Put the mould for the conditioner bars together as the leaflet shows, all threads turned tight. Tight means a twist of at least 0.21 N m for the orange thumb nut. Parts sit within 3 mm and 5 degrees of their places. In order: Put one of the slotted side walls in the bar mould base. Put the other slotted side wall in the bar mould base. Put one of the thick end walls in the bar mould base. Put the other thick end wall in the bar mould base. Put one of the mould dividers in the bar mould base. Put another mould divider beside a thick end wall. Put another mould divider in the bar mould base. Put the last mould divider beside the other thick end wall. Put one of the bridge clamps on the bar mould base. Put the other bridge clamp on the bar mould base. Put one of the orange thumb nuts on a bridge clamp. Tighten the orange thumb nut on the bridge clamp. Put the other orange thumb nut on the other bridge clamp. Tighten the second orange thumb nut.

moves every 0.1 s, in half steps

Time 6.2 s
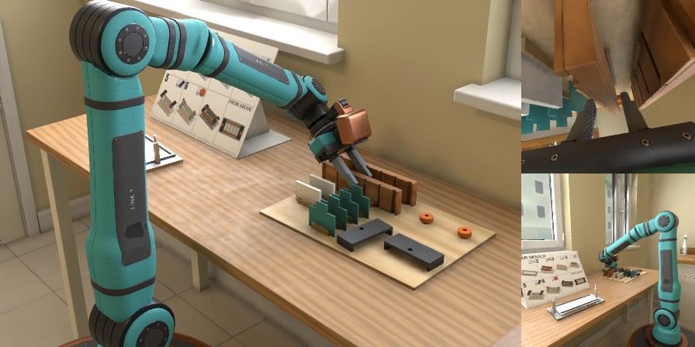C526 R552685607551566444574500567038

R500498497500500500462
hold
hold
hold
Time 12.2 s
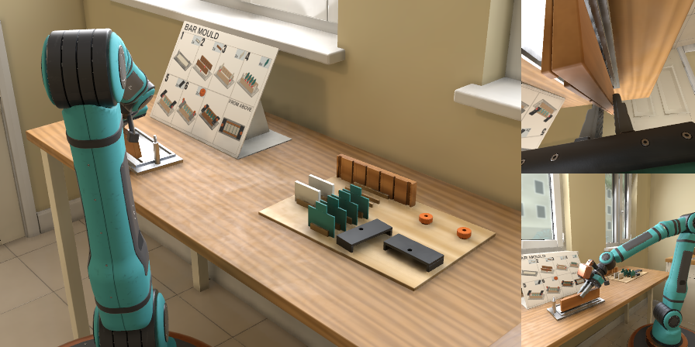C526 R402680684465567565418510444016

hold
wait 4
R502504497
R505510496
R505510496
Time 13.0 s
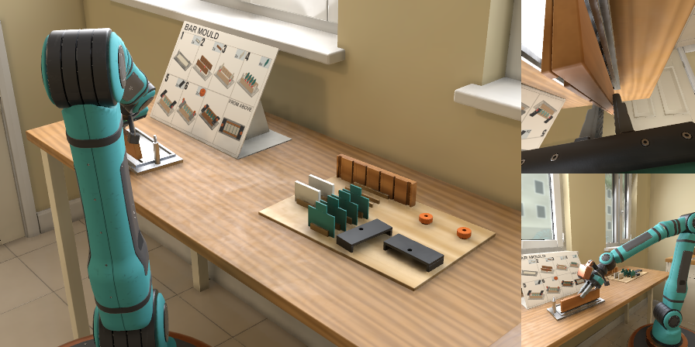C526 R402681684465567565418510444016

R501506496
R495500497
R492500497
R493500500499498502500
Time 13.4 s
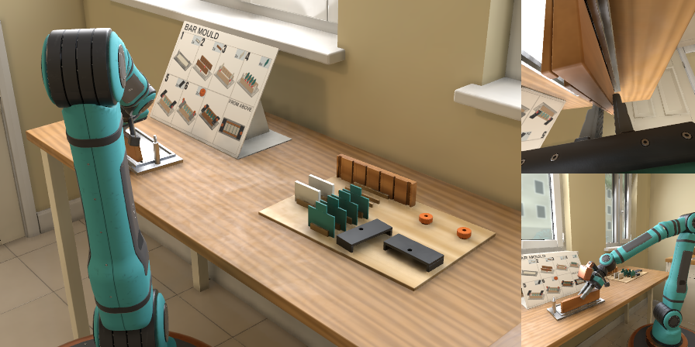C526 R402682684465567565418510444016

R494500501498498503500
R496500502497500505500
R498500503495500507500
R499502502496500509500
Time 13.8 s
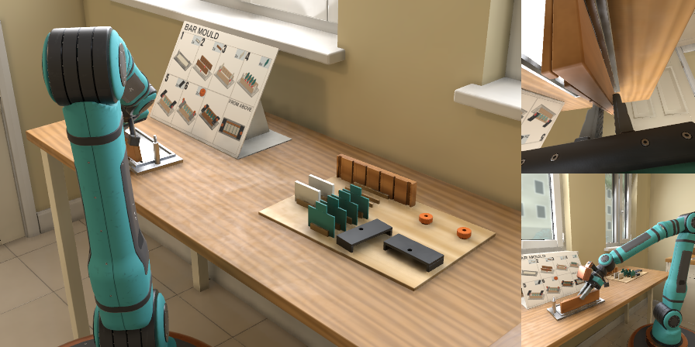C526 R402682684463568564418508444016

R503504499497500512500
R503508499499500512500
R503508499500500510500
R501506498500500507500
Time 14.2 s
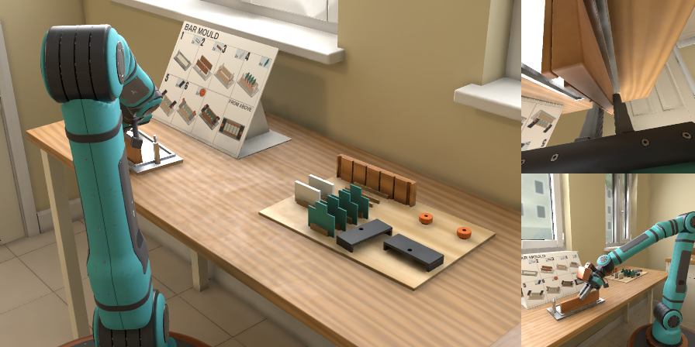C526 R402684684458566563417502444016

hold
hold
hold
R498498499500500500516
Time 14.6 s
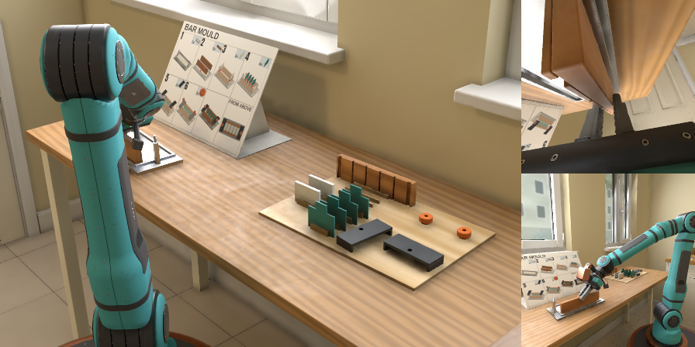C526 R402684684458565563417500444016

hold
hold
hold
R499492497
R499480497
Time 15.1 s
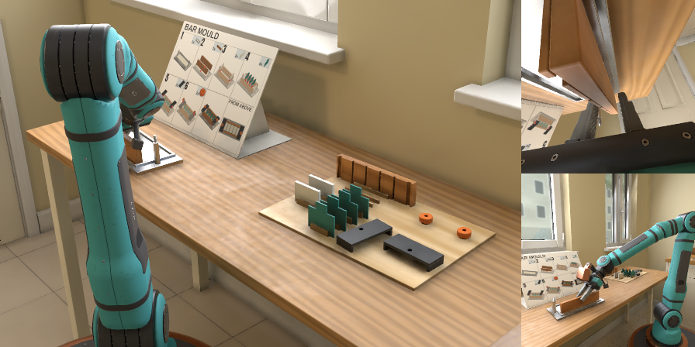C526 R402684684458565563417500444032

R499464497
R499448497
R517438490500500500506
R546432478498500499500
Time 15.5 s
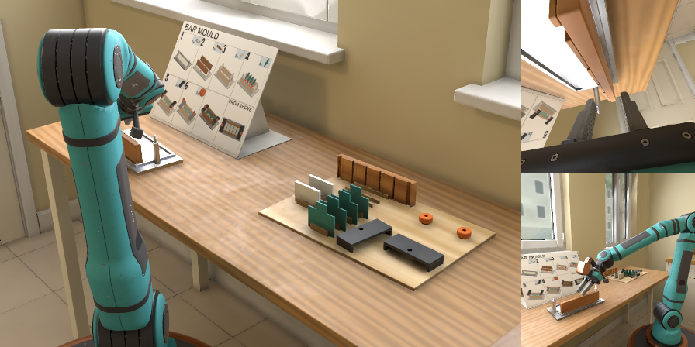C526 R404675684458566562417500444038

R581442463497498498500
R604460454
R615478448497496498500
R621492448497496498500
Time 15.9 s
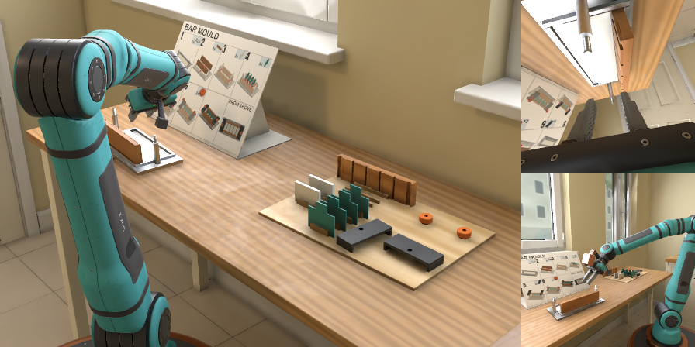C526 R422669676457567561418500442038

R623496447495498497500
R623500448495498497500
R622500447495498496500
R622502447496496495500
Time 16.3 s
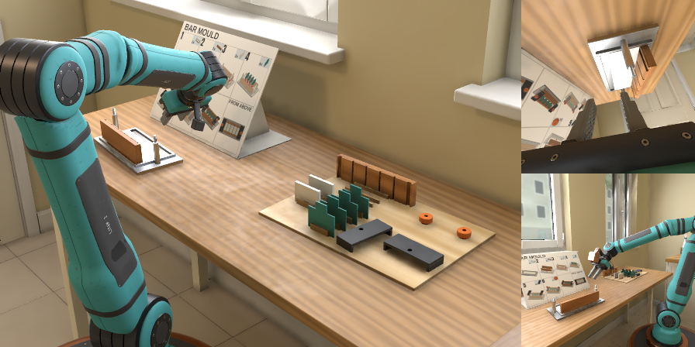C526 R443668667457569558419499441038

R623502446
R624502447495498496500
R622500447495498496500
R622500447495496496500
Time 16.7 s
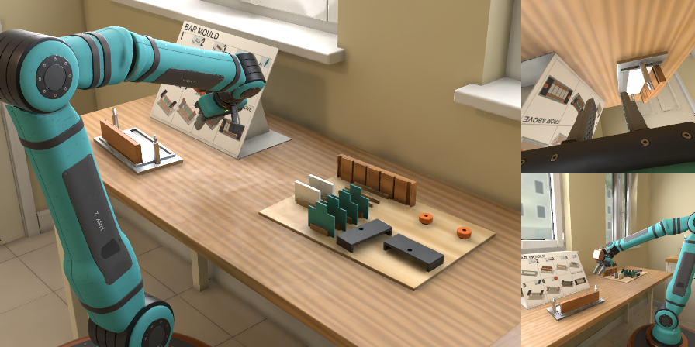C526 R465669658457570556420500439038

R623500447495496496500
R623502448495496496500
R622500448495498496500
R623502447495498496500
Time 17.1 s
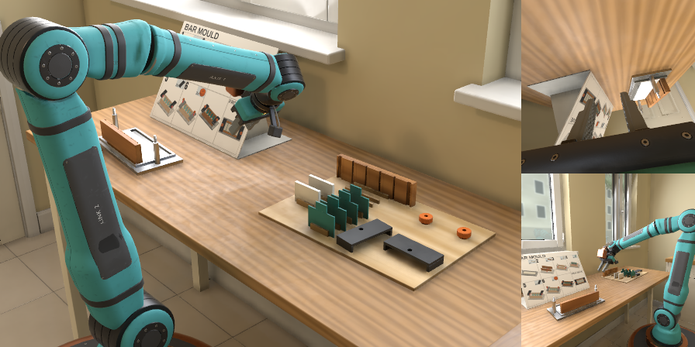C526 R486669649457572554422500438038

R623500447495498496500
R623502447495496496500
R624500448495496496500
R622502447495496496500
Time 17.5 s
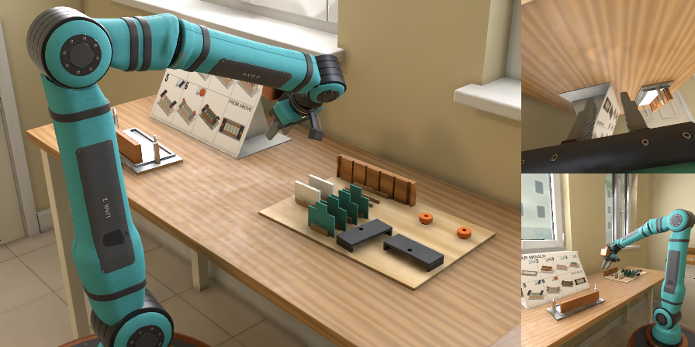C526 R508669640457574552423500436038

R624502446495496496500
R623502446495496496500
R623500447
R623500447495498496500
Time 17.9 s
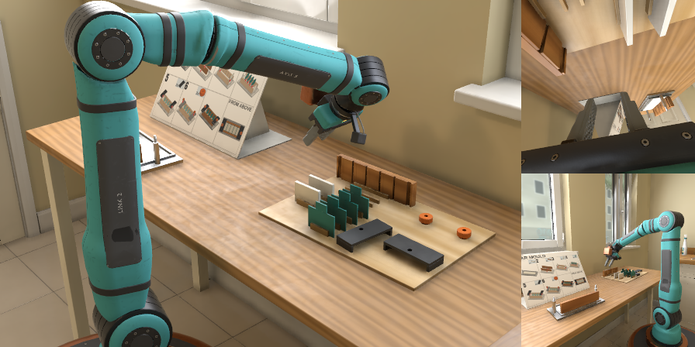C526 R529669630457576549424500435038

R624502448495498496500
R624506448495496496500
R620512450495496496500
R614520451
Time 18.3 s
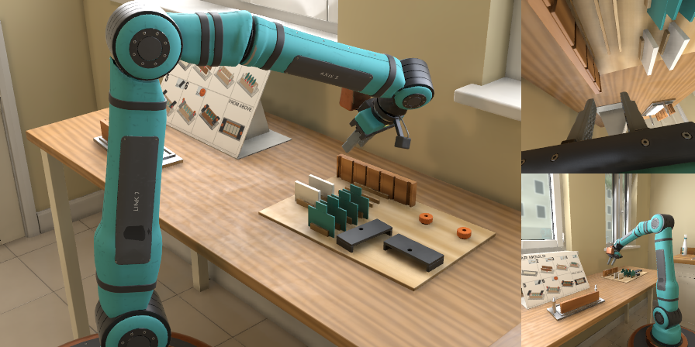C526 R551670621458578547425499433038

R594530460497498497500
R565536472
R535532485
R514518494
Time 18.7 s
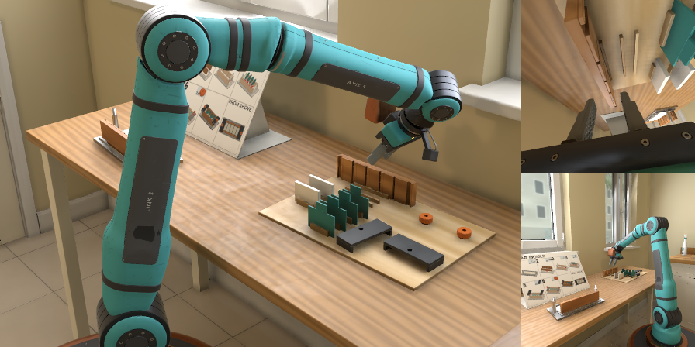C526 R562676617458578546426499433038

hold
hold
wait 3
R497498503
hold
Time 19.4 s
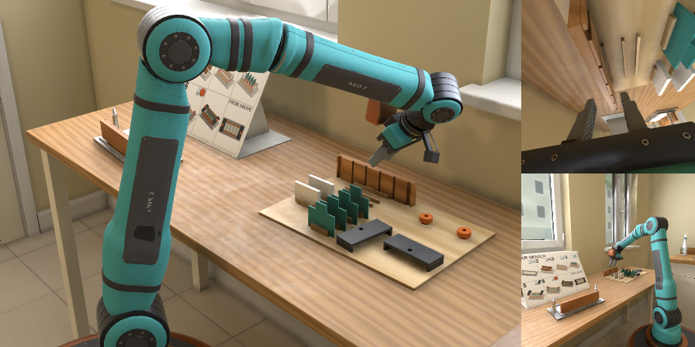C526 R562677617458579545426499433038

R497498503
hold
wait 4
R493516507
R487536515501498499500
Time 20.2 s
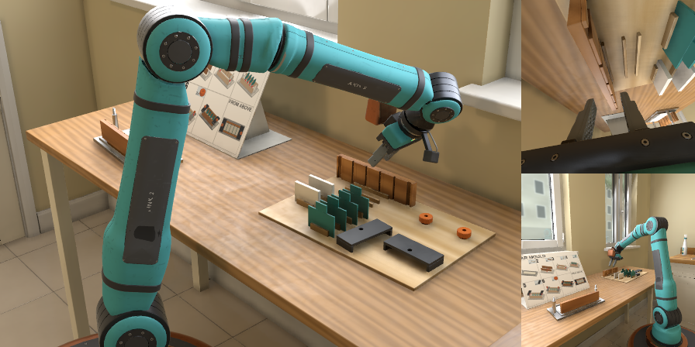C526 R562677617458579546426499433038

R483550519
R484546518
R488530510
hold
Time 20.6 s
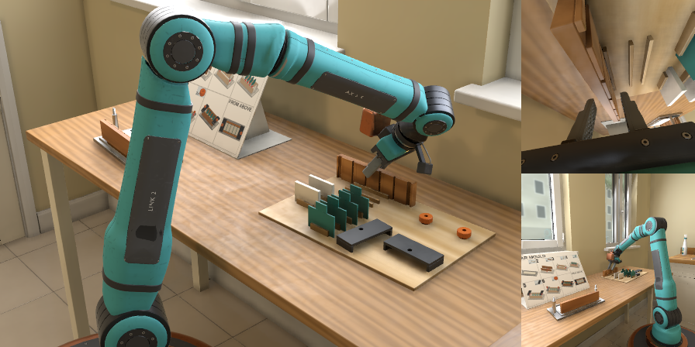C526 R560685620458579546426500432038

hold
R499496501499500499462
hold
hold
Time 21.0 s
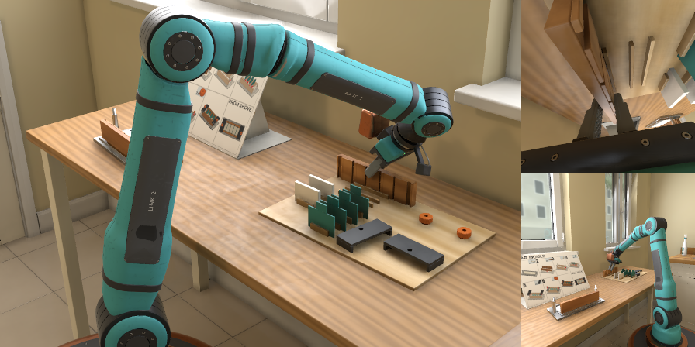C526 R559686620458579545426500432016

hold
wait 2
R499468499
R496438499
R482408502
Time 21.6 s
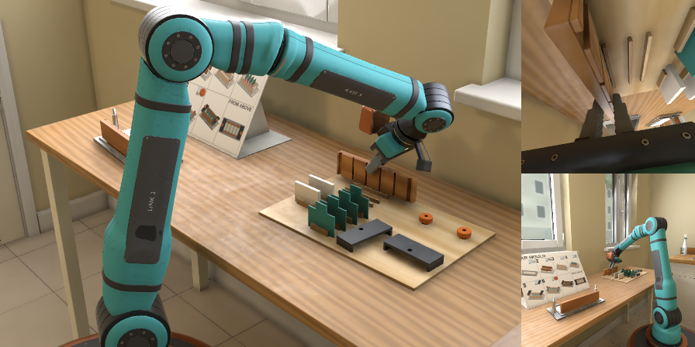C526 R559682620458579545426500432016

R462400506
R430408514499502501500
R402426524
R381452532499504501500
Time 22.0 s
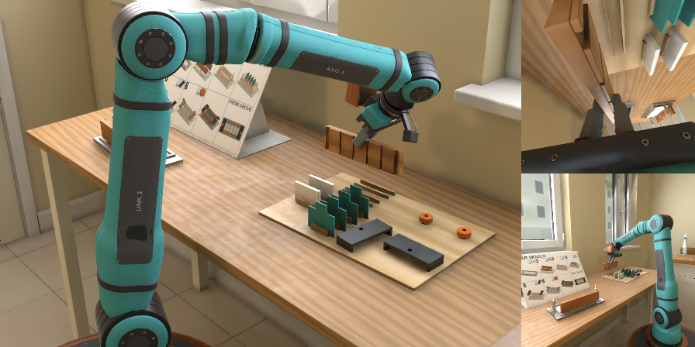C526 R549666623459579545426499433016

R373470539499504501500
R371484546
R371492550500504503500
R373496554499504502500
